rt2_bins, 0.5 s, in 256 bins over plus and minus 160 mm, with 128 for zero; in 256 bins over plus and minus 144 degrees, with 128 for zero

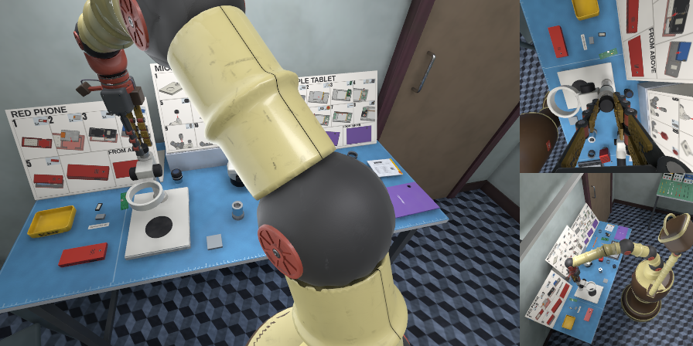R 604 399 244, -1 -1 -100, 100 -3 -1, 30. Base. Camera -13 137 695, 72 -9 -69, -11 -99 1

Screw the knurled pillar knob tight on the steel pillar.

0 129 128 128 128 128 128 168 128 128 128
